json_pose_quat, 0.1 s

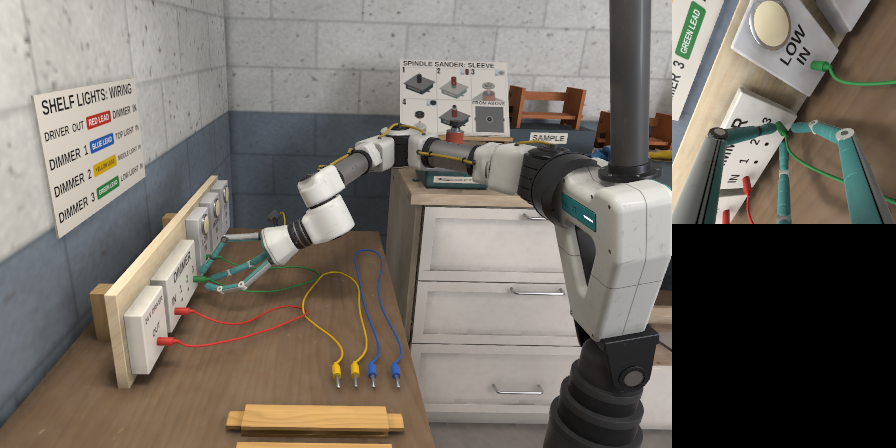R 786 -178 55, 88 0 -47, -47 0 -88, 26, tips 0 -19 200, 17 9 199, -17 10 200. Base. Camera 542 757 529, -2 -94 -35, -100 1 3
{"arm": {"position": [0.786, -0.178, 0.055], "rotation": [0.363, -0.609, 0.606, -0.362], "gripper": 0.026, "thumb": [0.000, -0.019, 0.200], "index": [0.017, 0.009, 0.199], "middle": [-0.017, 0.010, 0.200]}, "base": [0.000, 0.000, 0.000]}

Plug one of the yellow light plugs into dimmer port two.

{"arm": {"position": [0.772, -0.175, 0.074], "rotation": [0.343, -0.619, 0.618, -0.344], "index": [0.018, 0.010, 0.199]}}
